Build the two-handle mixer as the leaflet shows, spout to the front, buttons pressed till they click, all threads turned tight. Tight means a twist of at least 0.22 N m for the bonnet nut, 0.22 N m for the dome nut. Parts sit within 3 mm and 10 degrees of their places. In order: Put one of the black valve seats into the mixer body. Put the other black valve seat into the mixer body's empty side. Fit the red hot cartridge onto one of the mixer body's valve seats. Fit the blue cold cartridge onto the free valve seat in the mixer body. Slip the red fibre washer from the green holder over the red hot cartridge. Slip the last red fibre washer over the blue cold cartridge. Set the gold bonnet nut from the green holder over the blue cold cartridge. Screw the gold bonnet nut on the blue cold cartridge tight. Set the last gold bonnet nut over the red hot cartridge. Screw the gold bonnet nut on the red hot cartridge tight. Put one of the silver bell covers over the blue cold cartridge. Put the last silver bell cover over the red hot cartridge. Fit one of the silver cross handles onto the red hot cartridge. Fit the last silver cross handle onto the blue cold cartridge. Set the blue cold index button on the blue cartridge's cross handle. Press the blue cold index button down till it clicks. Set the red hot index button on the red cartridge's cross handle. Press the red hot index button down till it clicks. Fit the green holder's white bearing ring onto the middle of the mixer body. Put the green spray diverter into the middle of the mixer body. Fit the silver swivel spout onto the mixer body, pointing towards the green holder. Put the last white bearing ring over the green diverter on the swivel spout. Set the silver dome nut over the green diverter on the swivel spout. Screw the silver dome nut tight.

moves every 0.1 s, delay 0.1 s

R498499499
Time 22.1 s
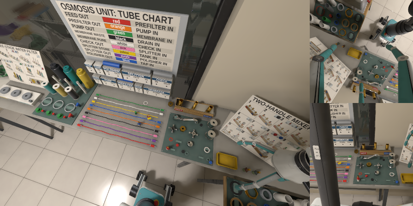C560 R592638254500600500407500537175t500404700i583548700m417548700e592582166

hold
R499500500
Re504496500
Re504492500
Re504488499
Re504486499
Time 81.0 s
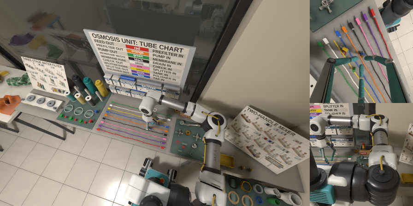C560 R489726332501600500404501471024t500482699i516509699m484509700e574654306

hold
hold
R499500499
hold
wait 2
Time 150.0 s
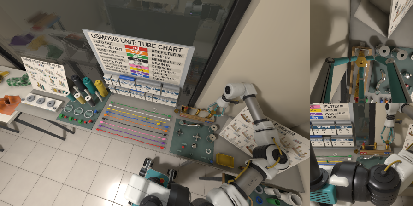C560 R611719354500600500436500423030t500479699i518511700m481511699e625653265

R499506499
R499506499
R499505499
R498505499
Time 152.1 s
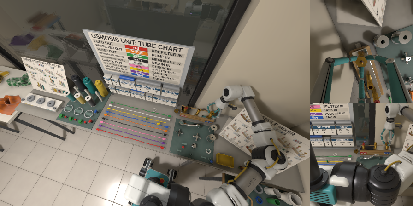C560 R611723354500600501406500467030t500479699i518510699m481511699e626656265

R498500499499524500500
R498501499500524500500
R498501499500524500500
R498501499500524500500i480493493m517490494
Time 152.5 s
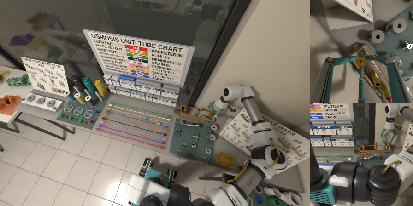C560 R611723354500600500400500493030t500479699i518510699m481511699e626656265

R498500499500524500500
R498500499500522500500
R498500499500516500500
hold
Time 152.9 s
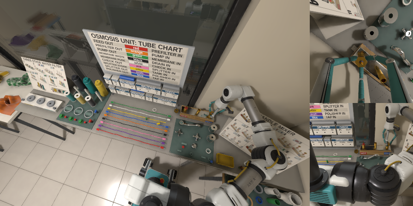C560 R611723354500600500401500514030t500479699i518510699m481511699e626656265

hold
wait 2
R499498499
hold
hold
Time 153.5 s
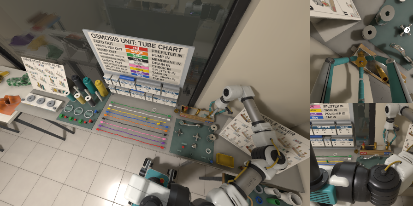C560 R611723353500600500401500517030t500479699i517511699m480511699e626656265

hold
R498500500500501500500t500511497i484493495m516492495
Rt500504499i493497498m507497498
R498499500501495499500t500499500i501500500m499500500
R498498500502486499500t500499500i501501500
R499498500502472498500t500498500i501501500m498501500
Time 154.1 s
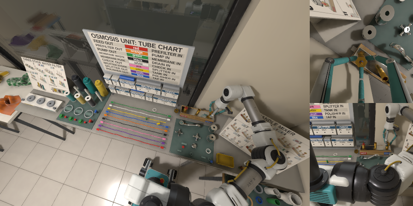C560 R611723353500600501401500515033t500477699i519511699m479511699e626656265

R499498500502459499500t500498500i501501500m498502500
R499498499501450498500t500496500i504502500m496503500
R499498499500446499500t500496500i506502500
R499498499500444498500t500496500i506502500
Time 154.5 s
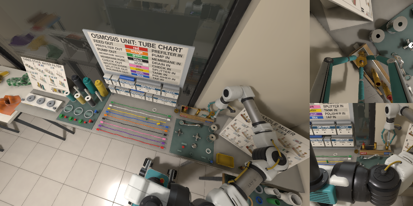C560 R611723354501600503404501471040t500474699i522514700m476513699e627656264

R499498500499447499500t500502501i498498500m503499500
R498499499500460499500t500509501i493496500m507496500
R498499499500477499500t500501500i497499500m503499500
Rt500506498i491495498m509495498
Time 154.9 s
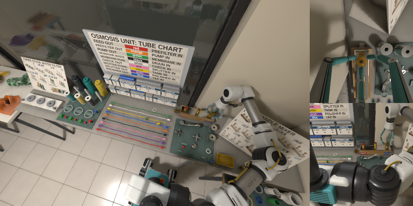C560 R611723354500600502433502426034t500477700i521512700m479512700e627656264

R499499499500502500500t500501500i496498500m503498500
R499499500500524500500t500499500i500499500m500501500
R499498500500547501500t500503499i494497498m506497498
R499499500500564501500t500509497i487493496m513492496
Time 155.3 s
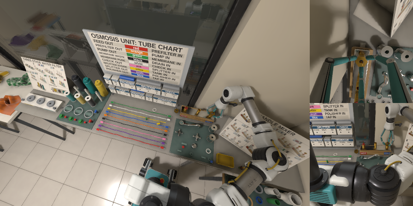C560 R611723354501600502422502437034t500477699i520511700m481512699e626656264

R499499499501572502500t500514496i482491494m517489494
R499498499501574502500t500512497i482491494e501499498
R499498499501575502500m516489494
R499498499500575502500
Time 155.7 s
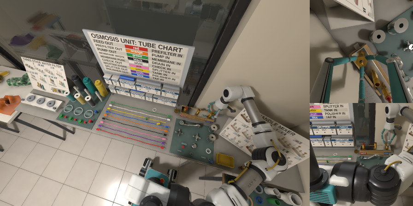C560 R611723354501600503401500513030t500479699i519510699m482512699e627656264

R498498500500575502500
R498498500501575502500
R498498500501571501500
R499498499501552501500
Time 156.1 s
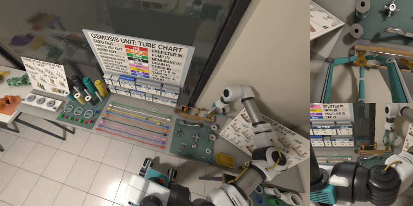C560 R611723354501600502435498576030t500478699i520510699m482512699e626656264

Rt500509498i486494496m512492496
R499498499500512500500t500503499i495498499m504497499
R499498500500504500500t500499500i501500500m499500500
R498498500500496500500t500499500i501501500m499500500
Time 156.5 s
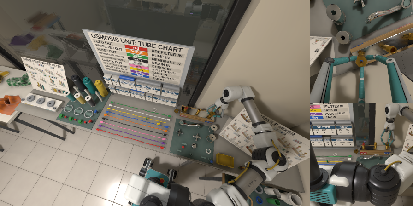C560 R611723354501600502465498594032t500478699i520510700m482512700e626657264

R498499500500486500500t500498500i501501500m498501500
R498499499500467499500t500498500i501501500m498501500
R499499499500449499500t500496500i503502500m497502500
R499499499500436498500t500497500i504502500m496502500
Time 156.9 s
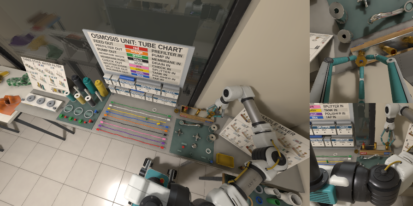C560 R611723354501600503440498580038t500474699i522511700m479514700e627657264

R499499499499431498500i503502500
R499499499499430498500t500499501i501502500
R498499499499429498500m499500500
R498499499500429498500e500497501
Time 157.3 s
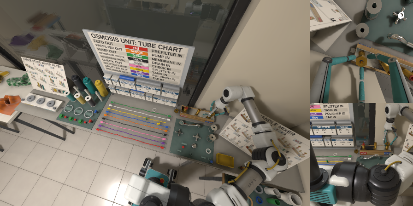C560 R611723354501600502403500525044t500472699i525514700m476515700e626657264

R498498499500429498500
R499498499500429498500
R499498500500432498500t500504500i497498500m502498500
R499499500500450499500t500506500i495497500m504497500
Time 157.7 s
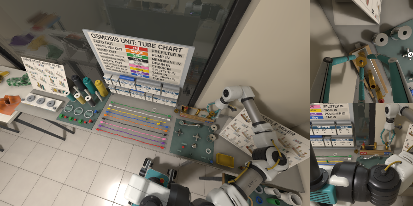C560 R611723353501600502414502449044t500472700i525514700m476515700e627656264

R499499500500471499500t500506500m504497500
Rt500506500i495497500m504497500
R498498499500501500500t500501500i495497500m505497500
R498498499500524500500t500503499i496498499m504498499
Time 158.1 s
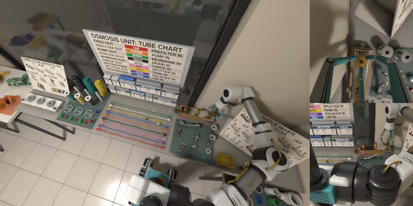C560 R611723354501600503436502423033t500478700i520511700m479512700e627656264

R498498499500547501500t500509497i490494496m510494496
R499498499501564501500t500515495i483492493m516491494
R499498499501572502500t500516495i481491493m517489494
R498498499501574502500t500515495
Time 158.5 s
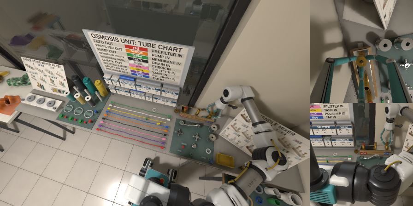C560 R611723353501600503404502472031t500479699i519510699m481512699e626656264

R498498499501575502500t500514496
R498498500500575502500e499499501
R498497500500575502500
R498497500500575502500
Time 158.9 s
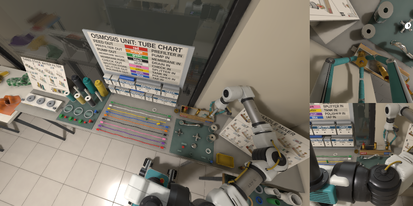C560 R611723353501600502410500543031t500479699i519511699m481512699e626656264

R498497500501571502500
R498497500501552501500
hold
hold
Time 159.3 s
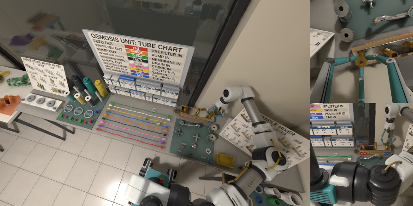C560 R611723353501600502460498592031t500479699i519510699m481511699e626656264

hold
hold
hold
R498497500500501500500t500507498i490496497m508494497
Rt500501500i500500501m500500501
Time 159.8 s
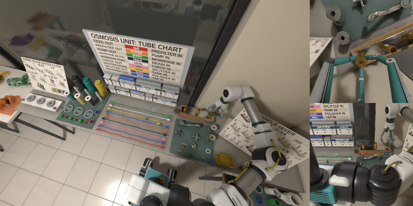C560 R611723353501600502466498594031t500479699i519510699m481511699e626656264

R499497500501495500500t500499500i501500500m499501500
R499498500501485500500t500499500i501501500m499501500
R499499499500469499500t500499499i502501499m498501499
R499499499500454498500t500498500i502502500m497501500
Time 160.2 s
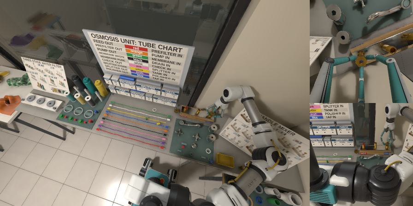C560 R611723354500600503458498591035t500476699i521511700m480512700e626657264

R499499499499443498500t500495500i504503500m496502500
R499499499499438498500
R499499499499437498500
R498499499500437498500
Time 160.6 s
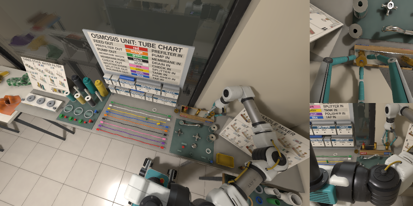C560 R611723354501600502413499550044t500472699i525514700m476514700e626657264

R498499499500437499500
R499499499500437499500
R499499499499437498500
R499499500500437498500
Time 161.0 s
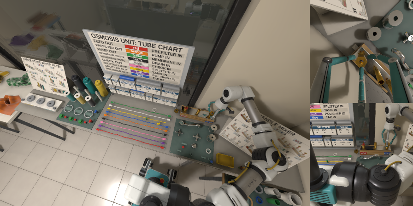C560 R611723354500600503404501473045t500471699i525514700m475514700e627657264

R498498500500436498500e500497500
R498498500500439498500t500502500i497498500m503498500
R499498499500455499500t500508500i495497500m505497500
R499498499500474499500t500510500
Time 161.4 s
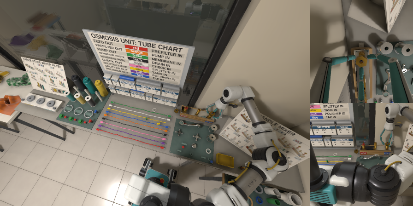C560 R611723353501600503441502419039t500474699i523513700m478513700e627656264

R499498499t500504500i495497500m505497500
R499498499500502500500t500499500i495497500m505497500
R498499499500524501500t500505499i494497498m507496498
R498499499500547501500t500511497i488494496m512493496
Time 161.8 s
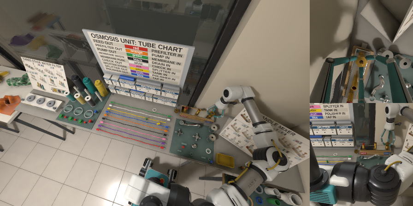C560 R611723353500600503443502418032t500477700i520510700m481511700e627656264

R499499500500564501500t500514496i485493494m515491494
R499498499500572501500t500511497i488495496m511492496
R498498499501574502500t500510497
R498498499501575502500
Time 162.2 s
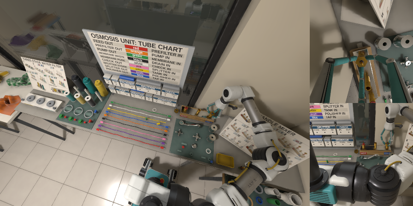C560 R611723353501600502402501478030t500479699i519510699m481511700e626656264

R498498499501575502500
R498498499500575502500
R498498500500575502500e499499501
R498498500500571502500
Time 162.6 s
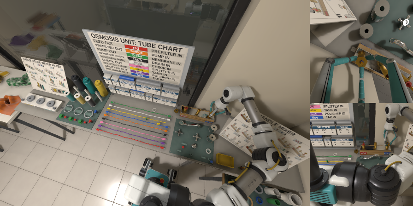C560 R611723353500600502413499549030t500479699i519510699m481511700e626657264

R498498500501552501500
Rt500507498i491496497m508493497
R499498500501513500500t500502499i497499499m503498499
R499498500500504500500t500499500i501500500m500501500
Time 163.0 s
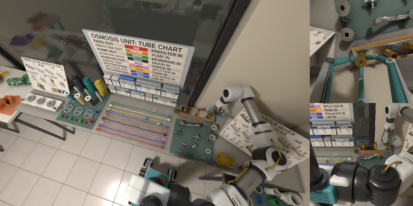C560 R611723354501600503452498588031t500478699i520510699m481511700e626656264

R499498500500496500500t500499500i501501500m499501500
R499498499500485500500t500499500i501501500m498501500
R499499499500467499500t500498500i502502500m497501500
R499499499500449498500t500495500i504503500m495503500
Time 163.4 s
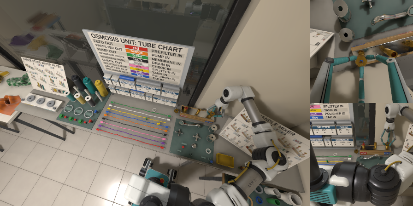C560 R611723354500600503441498581036t500476699i522511700m479513700e627656264

R498499499500437498500m496502500
R498499499499431498500i502502500
R499499499499430498500
R499499499499429498500
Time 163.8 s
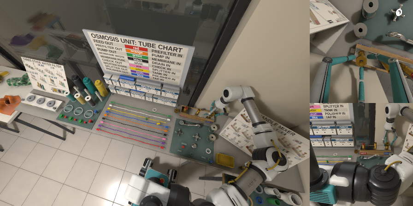C560 R611723354501600502402500521045t500472699i525514700m475515700e626657264

R499499499500429498500
R498499499500429498500
R498499499500429498500
R499499500500432498500t500502501i497499500m503498500
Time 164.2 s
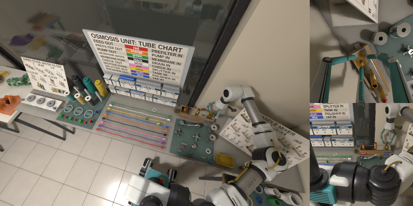C560 R611723354500600503416502445045t500471699i525514700m475515700e627657264

R499498500500450498500t500508501i495497500m505497500
R499498499500471499500t500510500
Rt500506500i495497500m505497500
R498499499500501500500i495497500m505497500
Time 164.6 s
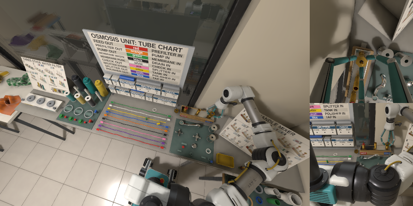C560 R611723354501600503447503415034t500478700i521512700m479512700e627657264

R498499499500524500500t500507498i494497498m507496498e499498502
R498499499500547501500t500513496i488493496m513493495
R499499499500564502500t500517494i482491493m517489493
R499498499501571502500
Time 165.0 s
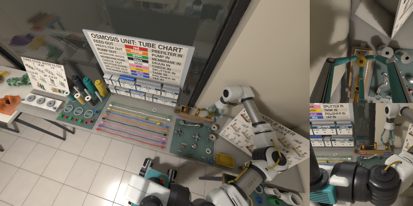C560 R611724354501600502425502434031t500479700i520510700m481512700e627656264

R499498499501574502500
R498498499501575502500
R498498499500575502500
R498498499500575502500
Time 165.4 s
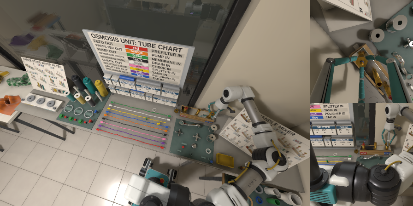C560 R611724354501600503400500510030t500480699i519511699m481512700e627657264

R498498500500575502500e499499501
R498498500501571501500
R498497500501552501500
Rm516488494
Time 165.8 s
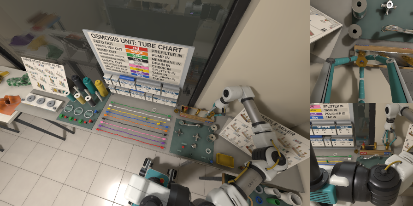C560 R611724354501600502444499583030t500480699i519511699m481512700e626657264

hold
hold
R498498500500501500500
hold
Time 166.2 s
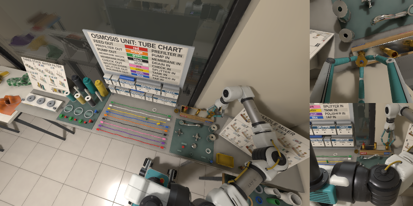C560 R611724354501600502453498588030t500480699i519511699m481511700e626657264

hold
hold
R498497500501500500500t500507498i491496497m508494497
Rt500501500i500500501m501500500
R499498500500495500500t500499500i501501500m499501500
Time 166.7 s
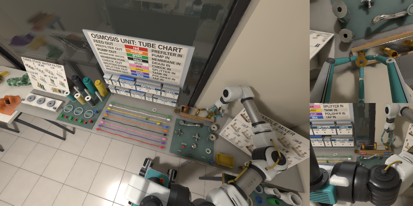C560 R611724354501600502453498588031t500479699i519511699m481511700e626657264

R499498500500485499500t500499500i501501500m499501500
R499499500500467499500t500499499i502501499m498501499
R499499499500449498500t500498500i502501500m498501500
R499499499500437498500t500494500i504503500m495502500
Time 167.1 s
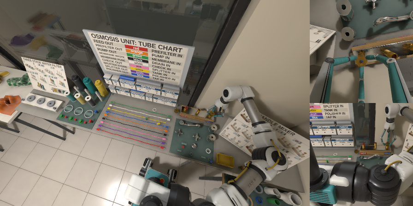C560 R611724354501600503430499571037t500476699i522512699m479513699e626657264

R499499499499431498500t500494500i503502500
R498499499499430498500t500496500
R498499499499429498500
R498498499500429498500t500501500
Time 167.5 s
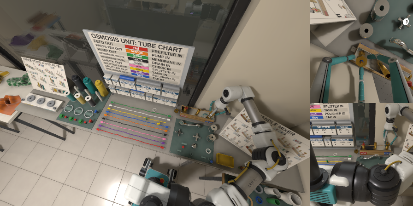C560 R611724354501600502400501502045t500470699i525514699m475514700e626657264

R499498499500429498500
R499498499500429498500
R499499499499432498500t500502500i498499500m503499500
R499499499499450498500t500508500i493496500m508496500
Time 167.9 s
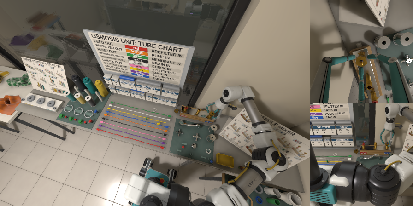C560 R611724354501600503428502430044t500471699i525514699m475514700e627657264

R499499500500471499500t500501500i498499500m503499500
Rt500506499i492495498m508495498
R499498499500501500500t500503500i497498500m501499500
R498498499500524501500i500500501e500498500
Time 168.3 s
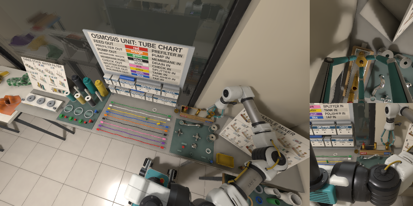C560 R611724354501600503448503415033t500477699i520511699m480512699e627657264

R498498499500547501500t500501500i497499499m503498499
R498499499501564501500t500506498i490495497m511493497
R499499499501572502500t500512496i483492494m517490494
R499498500501574502500t500513496i482491494m518489494
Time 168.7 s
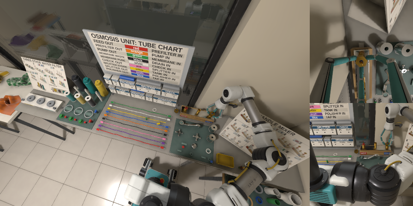C560 R611724354501600503409502459031t500478699i520510699m481511699e627656264

R499498500500575502500m517490494
R498498500500575502500
R498498499500575502500i482491494
R498498499501575502500i482492494m516489494
